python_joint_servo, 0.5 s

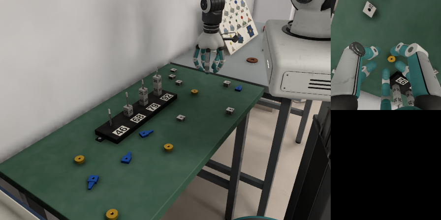R joints 52 40 119 -1 21 -103, 327 -356 107, 0 1 -100, 62 78 1, 41, tips 0 -29 146, 27 -9 147, 17 23 146, -17 23 147, -27 -9 146. Torso joints 870. Base. Camera 240 763 599, 20 -83 -53, -97 -22 -2
arm.servo_j([0.901, 0.699, 2.073, -0.015, 0.368, -1.789])
arm.gripper.move(0.041)
arm.move_thumb(0.000, -0.029, 0.146)
arm.move_index(0.027, -0.009, 0.147)
arm.move_middle(0.017, 0.023, 0.146)
arm.move_ring(-0.017, 0.023, 0.147)
arm.move_little(-0.027, -0.009, 0.146)
torso.move(0.870)
base.move(0.000, 0.000, 0.000)

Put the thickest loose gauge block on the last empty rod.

arm.servo_j([1.109, 0.836, 1.992, -0.034, 0.307, -1.985])
arm.gripper.move(0.042)
arm.move_ring(-0.017, 0.023, 0.146)
arm.move_little(-0.027, -0.009, 0.147)
